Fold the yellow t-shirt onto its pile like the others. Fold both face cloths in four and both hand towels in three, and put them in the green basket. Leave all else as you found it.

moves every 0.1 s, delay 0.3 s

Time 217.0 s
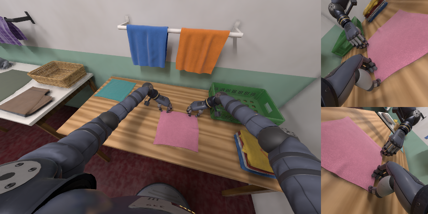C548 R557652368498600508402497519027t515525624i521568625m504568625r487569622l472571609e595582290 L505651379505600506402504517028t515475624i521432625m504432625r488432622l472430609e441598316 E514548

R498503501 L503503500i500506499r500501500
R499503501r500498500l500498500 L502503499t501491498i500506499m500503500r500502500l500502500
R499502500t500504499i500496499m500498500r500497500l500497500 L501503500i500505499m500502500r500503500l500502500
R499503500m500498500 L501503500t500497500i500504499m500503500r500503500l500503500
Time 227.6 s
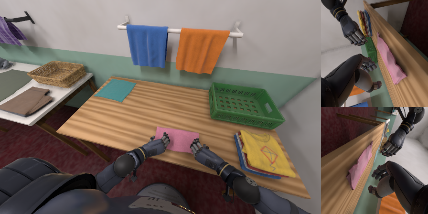C548 R551632306512548587401498515028t515526624i521568625m504568625r487568622l472570609e630588215 L498633316506551586400504505044t515483625i521424625m504423625r487423622l472421609e411623230 E514548

R510493512490501503500 L509498506488490498500t501500500i500499500m500500499r500499500l500499500e535513508
R511493512490501503500 L510498506488491498500t500505499i500495500m500495499r500495500l500495500e529511516
R511494512491500502500 L509498506487491498500t500501500i500500501m500499500r500501500l500499500e525509522
R510494513491500502500 L509498506487490497500t500505500i500495500m500495500r500495500l500496500e524507524
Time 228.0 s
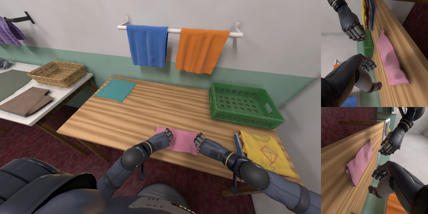C548 R555628311511560579401498515028t515526624i521568625m504568625r487568622l472570609e634579223 L501633318496566575401507488050t515486625i521420625m504421626r487419622l472418609e427630232 E514548

R509495514490500502500 L510498506487490497500t500501500i500500499m500499500r500499500l501500500e523506525
R509496514490500502500 L510498506488490498500t500505500i500495499m500495500r500495500l500496500e522504526
R509497515491500502500 L510499506488490498500t500501500i500499500m500499500r500499500l500499500e521502526
R508497515491500503500 L510499505488490498500t500505500i500495500m500495500r500495500l500498500e519501525
